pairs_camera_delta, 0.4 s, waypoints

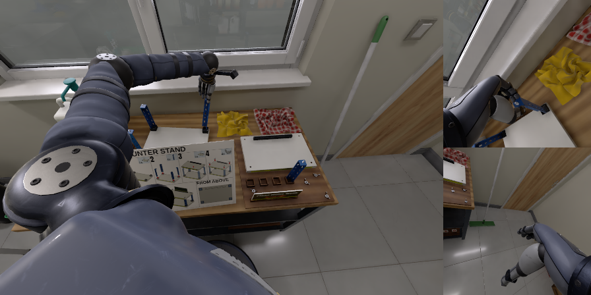R 567 352 267, 0 59 81, 60 -64 47, 96, tips 15 -12 123, 21 106 124, 4 106 125, -13 107 122, -28 104 102. L -64 -234 801, -19 70 69, -4 69 -72, 18, tips 18 -33 124, 17 -66 125, 3 -64 125, -12 -60 122, -28 -61 110. Base. Head 37 54. Camera 740, 0 -59 -81

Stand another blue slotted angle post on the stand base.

R: position x=+0 y=+0 z=+0 | L: position x=+7 y=+4 z=+15 rotation rx=+1.2 ry=+0.3 rz=+1.3 grip=-15 thumb thumb_x=-1 thumb_y=-36 thumb_z=-18 index index_x=+3 index_y=+25 index_z=-10 middle middle_x=+2 middle_y=+13 middle_z=-6 ring ring_x=+0 ring_y=-1 ring_z=+0 little little_x=+0 little_y=+0 little_z=+0 | base forward=+0 left=+0 turn_left=-0.1 | head pan=-0.1 tilt=+0.0
